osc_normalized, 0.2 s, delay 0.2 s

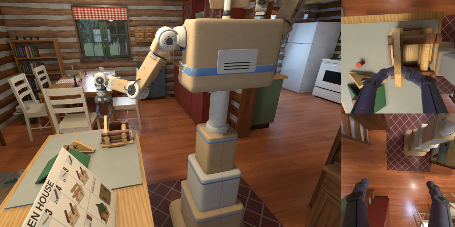R 284 -376 545, 0 0 -100, 0 100 0, 126, tips 0 -74 146, 0 74 147. L 242 622 162, 0 2 -100, 0 -100 -2, 7, tips 0 12 145, 0 -12 146. Base. Camera -862 481 635, 89 -22 -40, -24 -97 -1

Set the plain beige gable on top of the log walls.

[0.000, 0.000, 0.000, 0.000, 0.000, 0.000, -1.00, 0.000, 0.000, 0.000, 0.000, 0.000, 0.000, -0.001, 0.002, -0.034, 0.000, 0.000, 0.000, 1.00, 0.000, 0.000, 0.000, 0.000, 0.000, 0.000, 0.000, 0.000, 0.000]
